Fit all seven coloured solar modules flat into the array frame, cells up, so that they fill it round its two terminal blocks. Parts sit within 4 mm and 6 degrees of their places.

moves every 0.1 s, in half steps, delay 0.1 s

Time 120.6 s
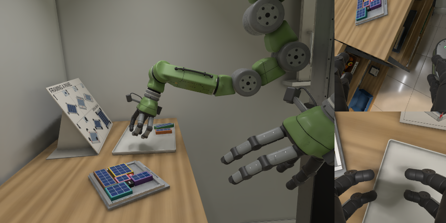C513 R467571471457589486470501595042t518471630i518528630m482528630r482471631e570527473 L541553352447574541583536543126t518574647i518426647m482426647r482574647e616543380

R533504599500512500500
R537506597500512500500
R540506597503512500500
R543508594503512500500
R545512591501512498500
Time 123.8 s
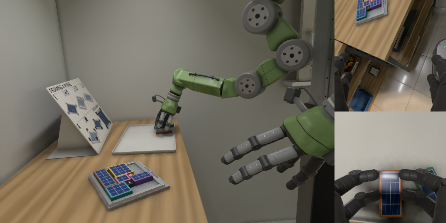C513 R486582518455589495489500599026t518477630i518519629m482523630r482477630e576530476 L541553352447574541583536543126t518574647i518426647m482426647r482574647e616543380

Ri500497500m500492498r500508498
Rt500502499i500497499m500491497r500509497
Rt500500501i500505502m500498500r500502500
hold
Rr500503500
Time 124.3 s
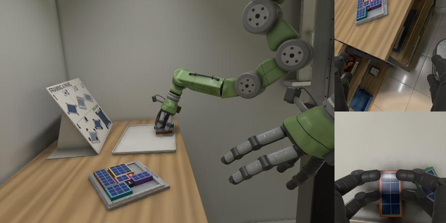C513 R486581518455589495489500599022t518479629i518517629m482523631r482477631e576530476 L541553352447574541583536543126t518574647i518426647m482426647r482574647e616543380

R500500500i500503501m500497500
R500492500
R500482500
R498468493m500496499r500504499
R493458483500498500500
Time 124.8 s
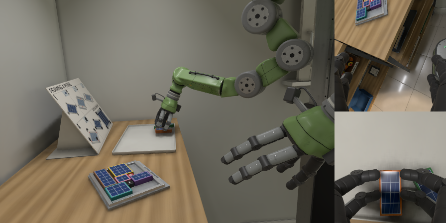C513 R486579518455589495489500599027t518479630i518521630m482523632r482477632e576529476 L541553352447574541583536543126t518574647i518426647m482426647r482574647e616543380

R479456457500494500500r500504498
R467462431500492500500m500496498
R462472413500490500500m500495498r500505498
R463480406500488500500
R465486400500486500500
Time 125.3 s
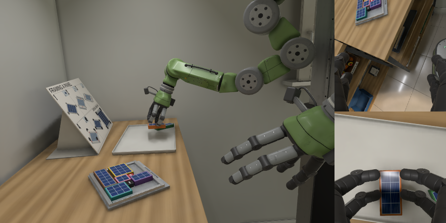C513 R479570505456589494485499599027t518479630i518521630m482523632r482477631e575526475 L541553352447574541583536543126t518574647i518426647m482426647r482574647e616543380

R501500498499498502500m500494497r500505497
Rr500506497
hold
Rm500494497
hold
R503498500m500493497r500507497
hold
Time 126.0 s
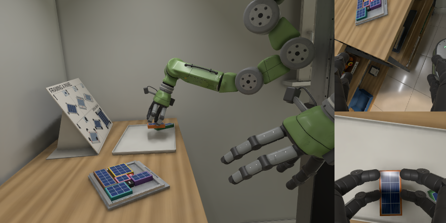C513 R479570505455589493485500599027t518479630i518521630m482523631r482477631e575526475 L541553352447574541583536543126t518574647i518426647m482426647r482574647e616543380

Rm500493496
Rr500508496
Rm500492496e499510502
hold
R500498500
Rr500509496
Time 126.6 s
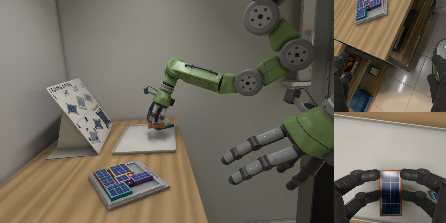C513 R479570505455589493485500599027t518479630i518521630m482523631r482477631e575527475 L541553352447574541583536543126t518574647i518426647m482426647r482574647e616544379

Rm500491496
hold
hold
Rm500490496r500510495
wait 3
Rm500489495r500511495
hold
hold
R483498507m500488495
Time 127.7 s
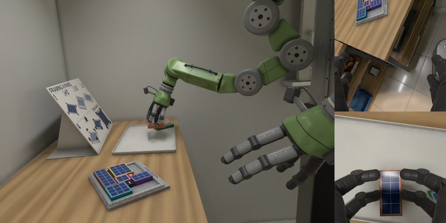C513 R479570505455589493485500599027t518479630i518521630m482523631r482477631e575527475 L541553352447574541583536543126t518574647i518426647m482426647r482574647e616544379

R461498514
R434496508500498500500r500512495
R417496494500494500500
R421496463500492500500m500487495
R436494430502490501500r500512494
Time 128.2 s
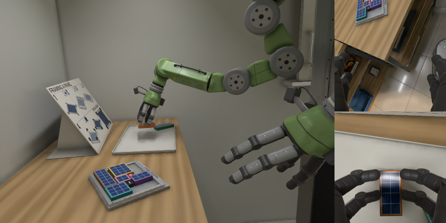C513 R463570505456589492482500598027t518479630i518521630m482523631r482477631e560525480 L541553352447574541583536543126t518574647i518426647m482426647r482574647e616544379

R460492406502488501500
R478492395500486500500r500513494
R492494391500488500500m500486494
R499494392500488500500
R506498393498488499500
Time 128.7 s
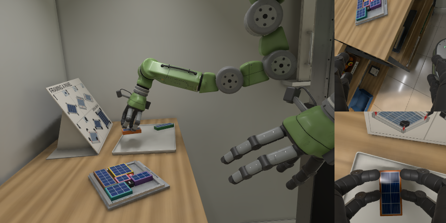C513 R455569481458590488472499596027t518479630i518521630m482523631r482477631e557524476 L541553352447574541583536543126t518574647i518426647m482426647r482574647e616544379

R510498394498490499500m500486493r500514493
R515498396500490500500
R517498395500488500500
R522498394498488499500m500485492
R526500395500490497500r500515493
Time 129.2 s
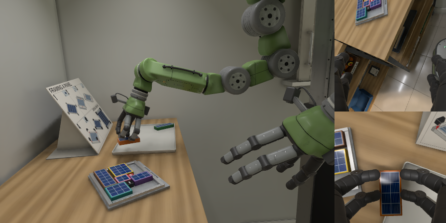C513 R457568452460590485463499593027t518479630i518521630m482523631r482477631e559524469 L541553352447574541583536543126t518574647i518426647m482426647r482574647e616544379

R527500396500490497500
R529500398498490499500
R532502400498490499500m500484492
R535504400500492500500r500516493
R538506400500492500500
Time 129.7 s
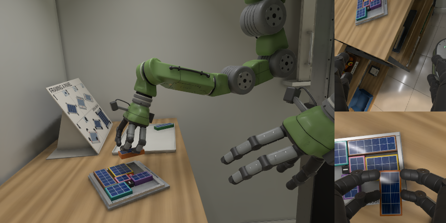C513 R466569421463591481454499589027t518479630i518521630m482523631r482477631e560523461 L541553352447574541583536543126t518574647i518426647m482426647r482574647e616544379

R539508404498490499500r500516492
R538512414498492499500m500484491
R534514428498494499500m500483491
R524518455r500517492
R514518478
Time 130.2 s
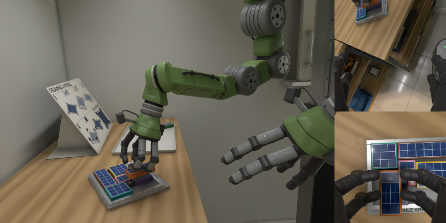C513 R474572399465591480448499586027t518479630i518521630m482523631r482477631e560523455 L541553352447574541583536543126t518574647i518426647m482426647r482574647e616544379

R507512492499498502500r500517491
Re497526497
Rm500483490r500518491
Rm500482490
R502500501
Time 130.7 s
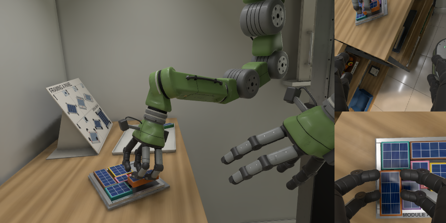C513 R476575396465591479447499585027t518479630i518521630m482523631r482477631e560525455 L541553352447574541583536543126t518574647i518426647m482426647r482574647e616544379

R502502501
R503508503500500497500r500519490
R503512503
R502514501500500500500
R500510503m500481489
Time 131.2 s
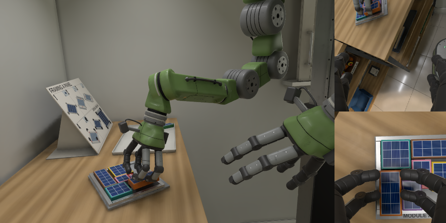C513 R476577396466591479447500585027t518479630i518521630m482523631r482477631e560526455 L541553352447574541583536543126t518574647i518426647m482426647r482574647e616544379

R500504503
R500504503r500520489
R502508501t500496500i500503500m500484490r500517490
R500506500t500491501i500509500m500490491r500511491
Rt500490502i500510501m500493492r500508492
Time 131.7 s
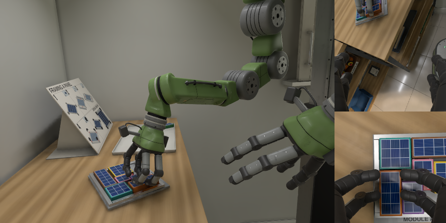C513 R476579396465591479447500585028t518478630i518522630m482523631r482477631e560527455 L541553352447574541583536543126t518574647i518426647m482426647r482574647e616544379

Rt500493501i500507500m500494493r500506493
Rt500497500m500495495r500505495
Rm500496497r500504497
Rt500500499m500497498r500503498
Rm500499500r500501499
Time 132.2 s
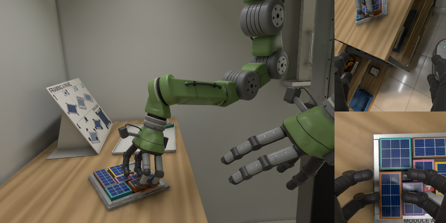C513 R476580396465591479447500585047t518468631i518531630m482524626r482476627e560527455 L541553352447574541583536543126t518574647i518426647m482426647r482574647e616544379

Rm500500501r500500501
Rm500501502r500498501
Rm500503502r500496502
Rm500506503r500494503
R502496501m500506503r500494503
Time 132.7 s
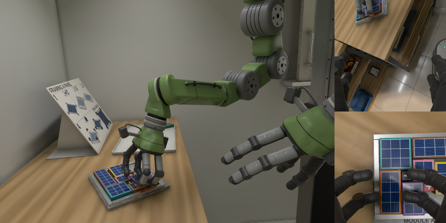C513 R476579396465591479447500585047t518468631i518531630m482527629r482473629e560527455 L541553352447574541583536543126t518574647i518426647m482426647r482574647e616544379

R502486501
R500476506t500502500i500498500m500500501r500500501
R492470525t500501501m500497500r500503500
R480466549t500504500i500493498m500492498r500508498
R472472577t500502500i500499500m500499500r500501500
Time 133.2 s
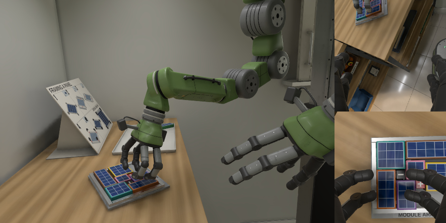C513 R474574399465591478447500585044t518469631i518530630m482529631r482471630e560525455 L541553352447574541583536543126t518574647i518426647m482426647r482574647e616544379

R465478597499502502500m500502500
R464484604
R467486604
R471488605r500499500
R476488606
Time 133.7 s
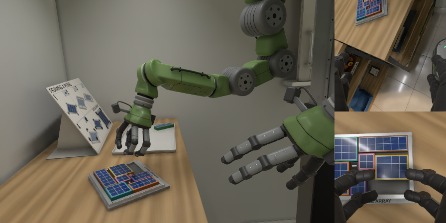C513 R465569425465591478448501585041t518471631i518529630m482529630r482472630e560524463 L541553352447574541583536543126t518574647i518426647m482426647r482574647e616544379

R480492608502500501500
R484492609500500503500
R491492610
R497494609
R503496609
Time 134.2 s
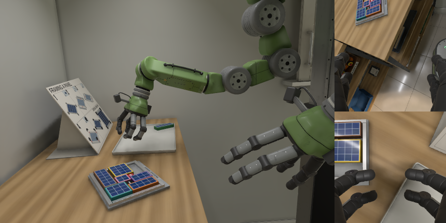C513 R460567455464590477447500585041t518471631i518529630m482529630r482471630e559524470 L541553352447574541583536543126t518574647i518426647m482426647r482574647e616544379

R508496609500502500500
R514498608
R521500609500502503500
R528502607
R534504604
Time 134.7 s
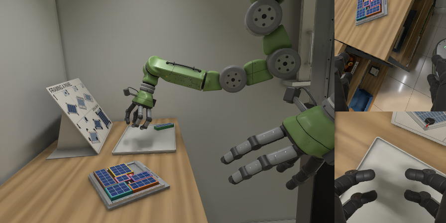C513 R464567487462590477448500586041t518471631i518529630m482529630r482471630e561523479 L541553352447574541583536543126t518574647i518426647m482426647r482574647e616544379

R538504602
R541506602500500500500
R545508601
R547512598
R551516596
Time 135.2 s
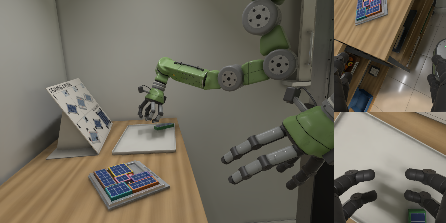C513 R474569512462589476448501586041t518471631i518529630m482529630r482471630e562523484 L541553352447574541583536543126t518574647i518426647m482426647r482574647e616544379

R553518592502500501500
R549524580
R541528565
R525532538500502500500
R511528515
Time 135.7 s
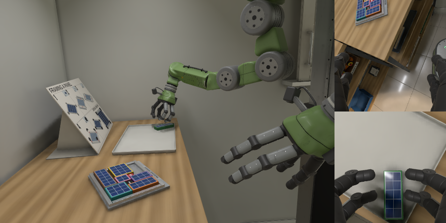C513 R486576534461589476448500585041t518471631i518529630m482529630r482471630e563524492 L541553352447574541583536543126t518574647i518426647m482426647r482574647e616544379

R505516504
hold
hold
hold
hold
hold
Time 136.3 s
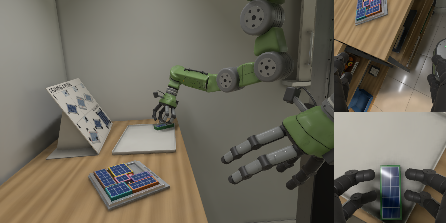C513 R487579535461589477449500586041t518471631i518529630m482529630r482471630e563526493 L541553352447574541583536543126t518574647i518426647m482426647r482574647e616544379

R503498497
hold
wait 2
R502504501
R502510501
R502510501
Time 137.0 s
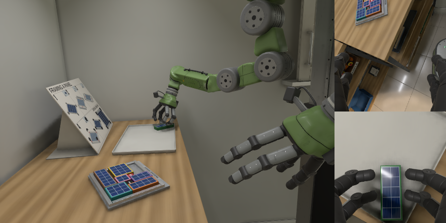C513 R487580535461589477449500586041t518471631i518529630m482529630r482471630e563526493 L541553352447574541583536543126t518574647i518426647m482426647r482574647e616544379

R501506498
R501502498
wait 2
Rt500503500i500497500m500498500r500503500
Rt500505500i500495500m500495500r500505500
R503500500
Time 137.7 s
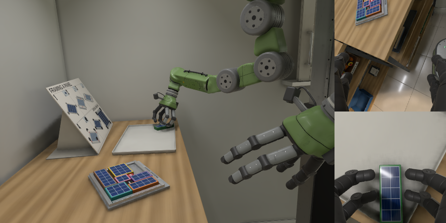C513 R487581535461589477449500586041t518472631i518528630m482529630r482472630e563526493 L541553352447574541583536543126t518574647i518426647m482426647r482574647e616544379

Rt500503500i500495500m500495500r500505500
Rt500502500m500496500
Rt500502500m500500501r500500501
Rt500498499m500498499r500502499
Rt500500499i500496498m500495498r500506498
Rt500500499i500496498
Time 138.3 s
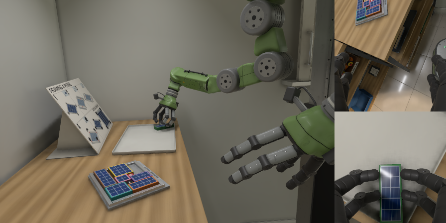C513 R487581535461589477449500586029t518477630i518522630m482524630r482477631e563527493 L541553352447574541583536543126t518574647i518426647m482426647r482574647e616544379

Rt500503499i500495498m500493498r500507498
Ri500496499m500492498r500508498
Rt500503499i500496499m500491497r500508497
Ri500497499r500509496
R500498500t500499502i500506503m500498500r500501500
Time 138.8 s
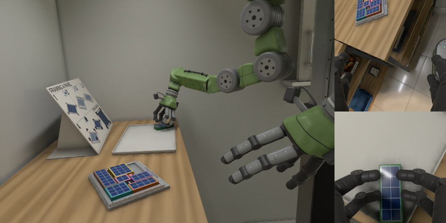C513 R487581535461589477449500586020t518480629i518515628m482524631r482477631e563526493 L541553352447574541583536543126t518574647i518426647m482426647r482574647e616544379

R501490498m500497500
R500480497r500502500
R501468487502496501500
R498462472500488500500m500497499r500503499
R494466444500478500500
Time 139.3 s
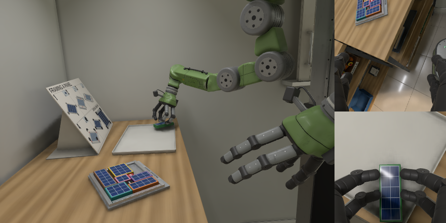C513 R486577533461589476447500585027t518479631i518522631m482523631r482477631e564525492 L541553352447574541583536543126t518574647i518426647m482426647r482574647e616544379

R489476419500470500500m500496499
R488486407500464500500
R488490404500462500500m500496498r500504498
R490492403498462499500
R490494403498462499500m500495498r500505498
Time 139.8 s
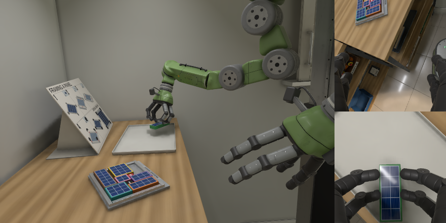C513 R483572508472590466422500563027t518478631i518522631m482523631r482477631e564523485 L541553352447574541583536543126t518574647i518426647m482426647r482574647e616544379

R488494404497462500500m500495498
R488496404497462500500
R488496404500462500500r500506498
R490496406500462500500m500495497r500506497
R490496406497462500500m500494497
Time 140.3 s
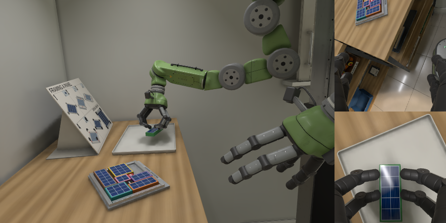C513 R480571482486590458405500532027t518478631i518522631m482523631r482477631e560521480 L541553352447574541583536543126t518574647i518426647m482426647r482574647e616544379

R490498406497462500500
R488498407500462500500r500507497
R490498409500462500500
R491500410499464502500m500493497
R490498409499464502500
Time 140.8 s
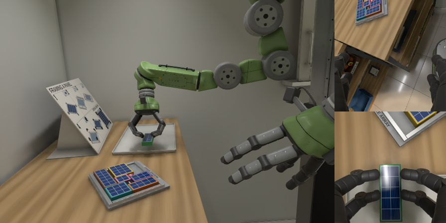C513 R477571459501590456400500500027t518478631i518522631m482523631r482477631e554520476 L541553352447574541583536543126t518574647i518426647m482426647r482574647e616544379

R490500409500464500500
R490500409500462500500m500492497r500508497
R490502409499462502500r500508496
R490502411499464502500
R491504420500468500500m500492496r500509496
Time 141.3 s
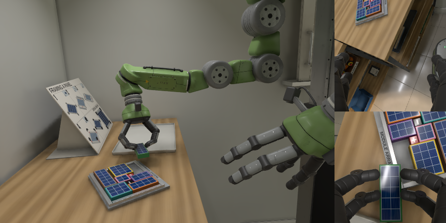C513 R475572434516590459406500465027t518478631i518522631m482523631r482477631e543518468 L541553352447574541583536543126t518574647i518426647m482426647r482574647e616544379

R493504432500472500500m500491496r500509496
R496508454499480502500
R498510472499488502500
R501508487
Rm500490496
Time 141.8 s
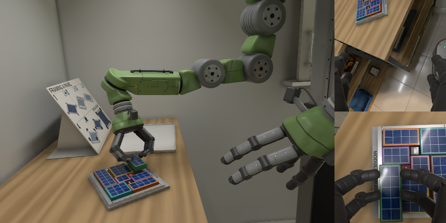C513 R473575420524590463415501447027t518478631i518522631m482523631r482477631e534516460 L541553352447574541583536543126t518574647i518426647m482426647r482574647e616544380

Rm500490495r500510495
hold
Rm500489495
R502498501r500511495
hold
R502498504
hold
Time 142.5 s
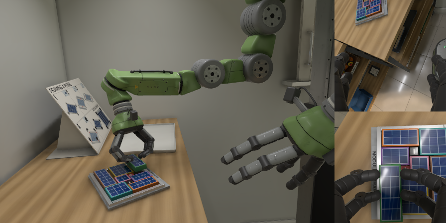C513 R473575420524590463415500447027t518478631i518522631m482523631r482477631e534516460 L541553352447574541583536543126t518574647i518426647m482426647r482574647e616544380

Rm500488495
Rm500488494r500512495
hold
R500500500m500487494
R499504502499500502500r500512495
R499510502r500513494
R502514501
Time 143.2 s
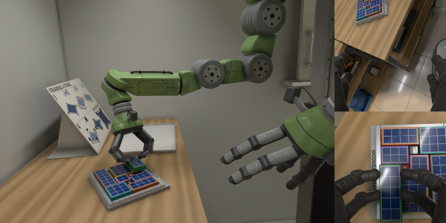C513 R472576420523590462415500447027t518478631i518522631m482523631r482477631e533517460 L541553352447574541583536543126t518574647i518426647m482426647r482574647e616544380

R503512500m500486494
R503508500m500486494
R501510498r500514493
R501516498r500515493
R504516498t500494500i500506500m500494497r500510494
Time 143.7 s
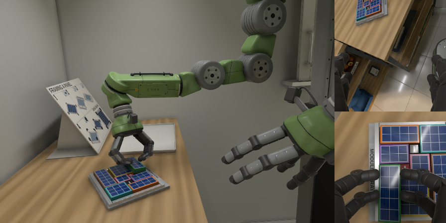C513 R472577420522590462415499447027t518478631i518522631m482522629r482475631e533517460 L541553352447574541583536543126t518574647i518426647m482426647r482574647e616544379

Rt500490501i500510500m500499498r500506494
Rm500501499r500505494
Rt500495500m500502500r500504495
Rm500503501r500502497
Rt500500499m500504501r500500499
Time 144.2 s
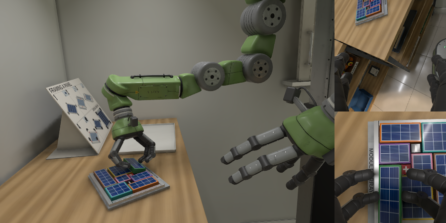C513 R472579419523590462415500447047t518468632i518531631m482524628r482476627e533518460 L541553352447574541583536543126t518574647i518426647m482426647r482574647e616544379

Rm500504501r500498500
Rm500505501r500497501
Rm500504502r500494503
Rr500494504
hold
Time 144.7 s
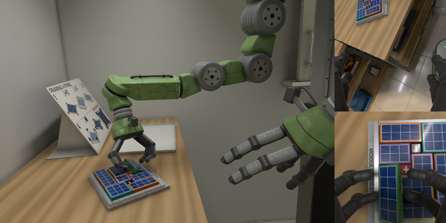C513 R473579419523590462415500447047t518469631i518532631m482531630r482471629e533518460 L541553352447574541583536543126t518574647i518426647m482426647r482574647e616544380

hold
hold
Rm500501501
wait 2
R501500498501500496500
R501500498504500493500
R498500499504500493500m500502501
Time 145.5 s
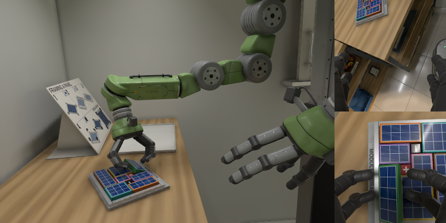C513 R472579419525590463415502448047t518469631i518532631m482531631r482469631e533518460 L541553352447574541583536543126t518574647i518426647m482426647r482574647e616544380

R498500499504500493500
R498500499
R498500499m500503501
R497500497501500498500
Rm500504501
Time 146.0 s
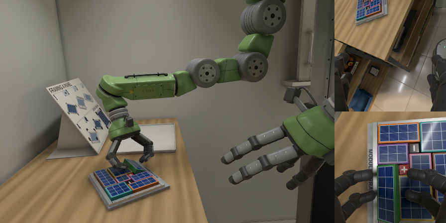C513 R471579419528589465415506448047t518469631i518532631m482530630r482469631e528515458 L541553352447574541583536543126t518574647i518426647m482426647r482574647e616544379

R500498500
R500494500
R502490501499500502500
R504490501497500503500m500501501
R504494501497500503500m500498500
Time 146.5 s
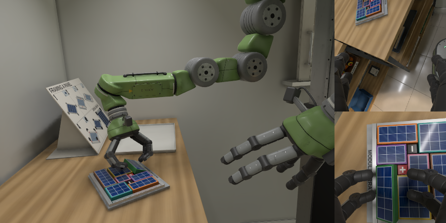C513 R471578419528589465415506448047t518469631i518532631m482534631r482469631e529514459 L541553352447574541583536543126t518574647i518426647m482426647r482574647e616544380

hold
R502498501
hold
R502498501499500502500
R506498502495500509500
R509496505488500519500t500501500i500498500m500498500r500503500
